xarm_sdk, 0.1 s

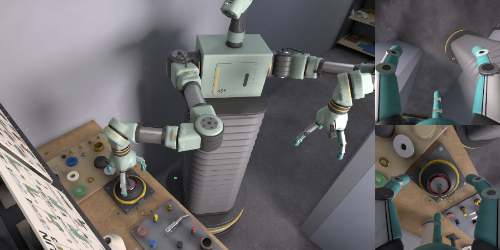R 374 -439 91, 0 0 -100, 53 84 0, 122, tips 0 -69 147, 60 35 147, -60 35 146. L 404 241 261, 0 0 -100, 0 -100 0, 142, tips 0 82 147, 71 -41 147, -71 -41 147. Base. Camera 974 -329 929, -71 13 -69, 12 99 5
right.set_servo_cartesian([374.0, -438.9, 90.6, 179.9, 0.0, 147.7])
right.set_gripper_position(731)
right.move_thumb(0.0, -69.0, 146.8)
right.move_index(59.9, 34.5, 146.7)
right.move_middle(-59.9, 34.6, 146.4)
left.set_servo_cartesian([404.3, 240.8, 260.9, -180.0, 0.1, 0.1])
left.set_gripper_position(850)
left.move_thumb(0.0, 82.0, 146.6)
left.move_index(71.1, -41.0, 146.5)
left.move_middle(-71.1, -41.0, 146.5)
base.move(0.0, 0.0, 0.0)

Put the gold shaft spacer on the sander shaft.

right.set_servo_cartesian([365.2, -459.1, 124.8, 179.5, -0.1, 141.7])
right.set_gripper_position(627)
right.move_thumb(0.0, -64.0, 146.8)
right.move_index(49.9, 28.5, 146.7)
right.move_middle(-48.9, 28.6, 146.4)
left.set_servo_cartesian([404.0, 240.8, 261.0, -180.0, 0.1, 0.1])
base.move(0.1, 0.2, 0.0)
